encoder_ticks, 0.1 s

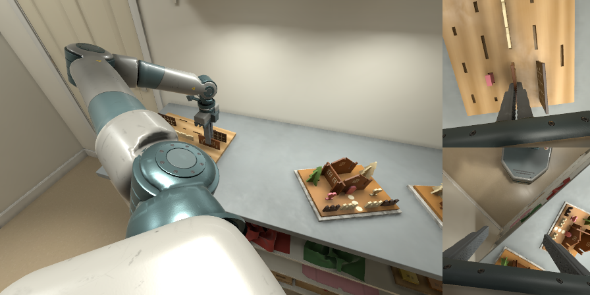R joints 104 17 -84 89 -76 100 -106, 601 -24 300, 0 0 -100, 0 100 0, 128. L joints 70 113 -91 111 -90 69 130, 257 693 53, 0 0 -100, 74 68 0, 5. Torso joints 753. Base. Head 69 43. Camera 84 81 603, 26 68 -68, 93 -36 0
3233,2244,1092,3064,1178,3186,842,128,2844,3334,1011,3312,1026,2828,3533,5,753,0,0,2048,2833,2537

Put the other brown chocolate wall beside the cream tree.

3232,2245,1092,3065,1177,3186,842,128,2854,3343,1043,3320,1038,2868,3533,0,753,0,0,2048,2833,2537
